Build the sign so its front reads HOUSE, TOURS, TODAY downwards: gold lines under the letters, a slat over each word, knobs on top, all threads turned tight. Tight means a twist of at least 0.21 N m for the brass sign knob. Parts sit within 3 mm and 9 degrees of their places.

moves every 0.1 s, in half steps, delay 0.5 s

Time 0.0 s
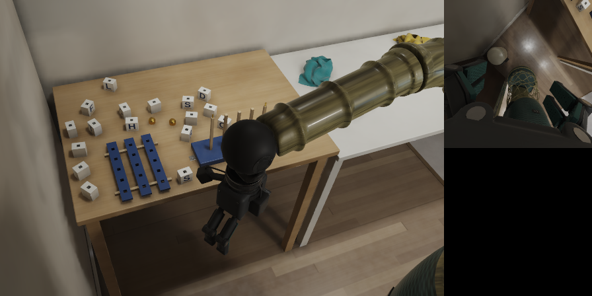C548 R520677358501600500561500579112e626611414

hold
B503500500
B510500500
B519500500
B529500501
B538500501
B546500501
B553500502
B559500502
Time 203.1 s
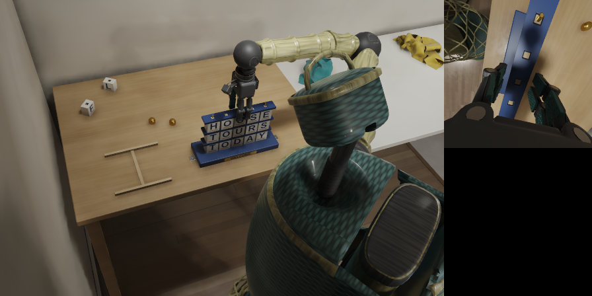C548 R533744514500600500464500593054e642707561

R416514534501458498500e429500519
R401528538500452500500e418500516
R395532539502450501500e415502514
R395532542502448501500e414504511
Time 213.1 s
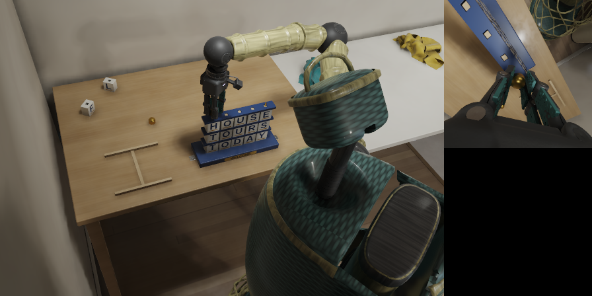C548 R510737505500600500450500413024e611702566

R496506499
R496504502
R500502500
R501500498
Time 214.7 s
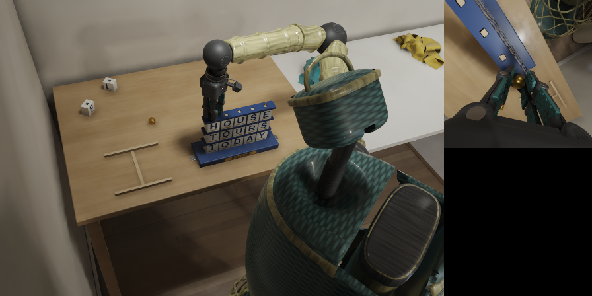C548 R510739505500600500450500413024e611703566

hold
R500500500
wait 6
R500502500
R500506500
hold
R500508500
hold
hold
R500508500500544500500
R500508500500586500500e499494497
R500508500500600500500e501494498
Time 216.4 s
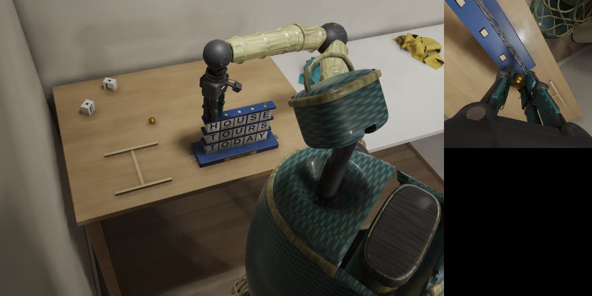C548 R510739505500600500450500413024e611703566

R500508500498602499500e504490498
R500508500498602499500e504490498
R500508500498600499500e504490498
R500508500498602499500e504490498
R500508500500604500500e502490497
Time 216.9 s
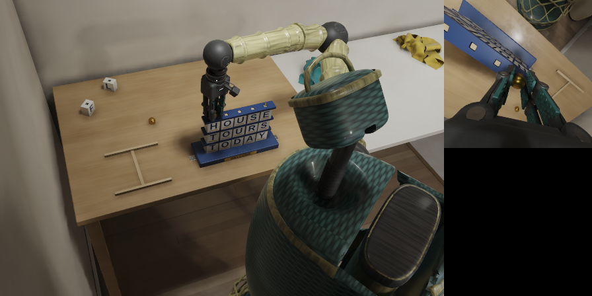C548 R510739505500600500414500449024e612701566

R500508500500594500500e504492498
R500508500500568500500
R500508500500546500500
R500508500500536500500
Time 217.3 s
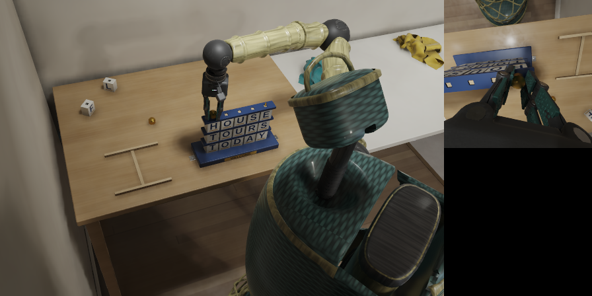C548 R510739505500600500403500523024e612698566

R500508500500534500500
R500508500500534500500
R500508500500534500500
R500508500498552499500e500502500
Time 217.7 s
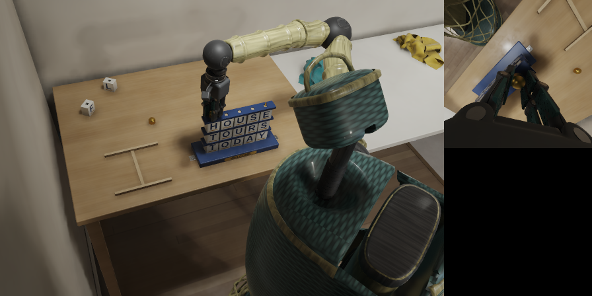C548 R510739505500600500428500570024e613696565

R500508500497580501500e501502498
R500508500499598502500e507492497
R500508500500602500500e505486496
R500508500498602499500e502490497
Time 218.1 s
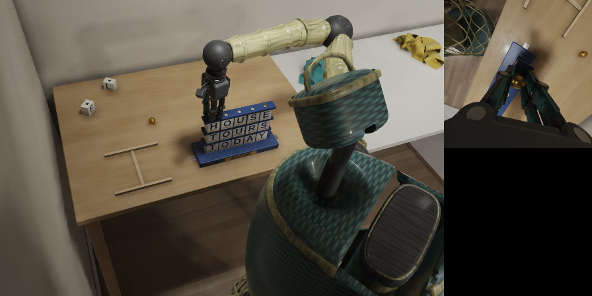C548 R510739505500600500448500586024e613694565

R500508500498602499500e504490498
R500508500500602500500e502488497
R500508500500602500500e502490497
R500508500498602499500
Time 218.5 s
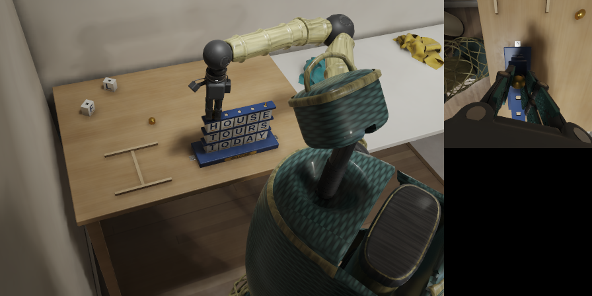C548 R510739505500600500513500599024e614692564

R500508500498602499500
R500508500500602500500e505488496
R500508500500584500500e503498499
R500508500500558500500e501496498
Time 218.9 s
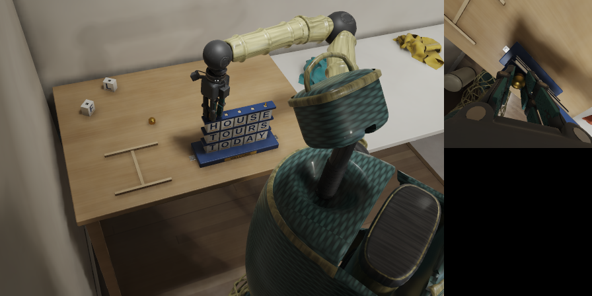C548 R510739505500600500579500562024e615689563

R500508500500540500500
R500508500500536500500
R500508500500536500500
R500508500500534500500
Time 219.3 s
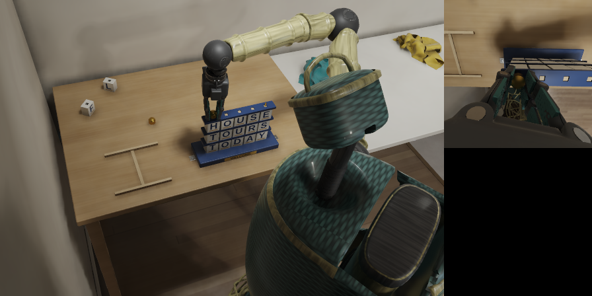C548 R510739505500600500600500495024e615686562

R500508500500532500500
Re501506503
R500508500500506500500
hold
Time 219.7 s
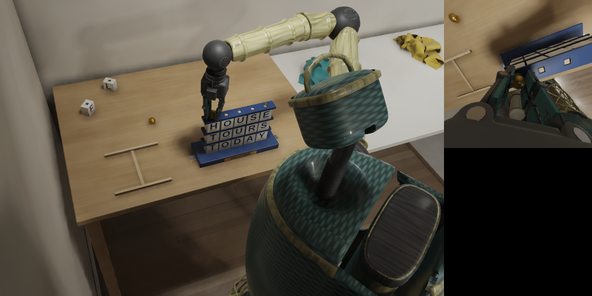C548 R510739505500600500594500467024e616684561

hold
R500500500
hold
hold
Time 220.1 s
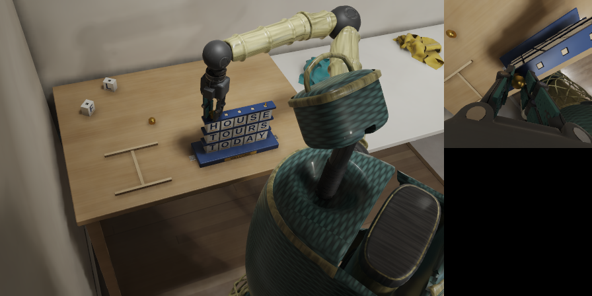C548 R510739505500600500589500454024e616684561

hold
R500502500500458500516
R500506500500416500500e498518506
R498506499500402500500
R498504499500400500500e495520507
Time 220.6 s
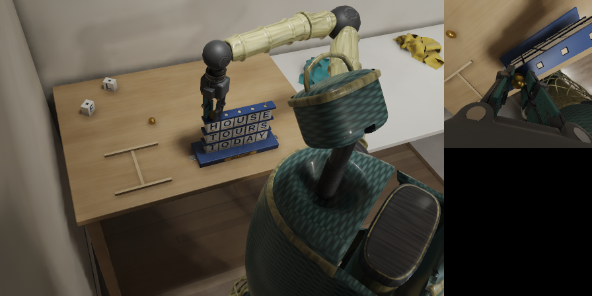C548 R510739505500600500589500454024e616684561

R498498499500398500500
R501500498500402500500e497518505
R501498498502400501500
R500500500502400501500e499516504
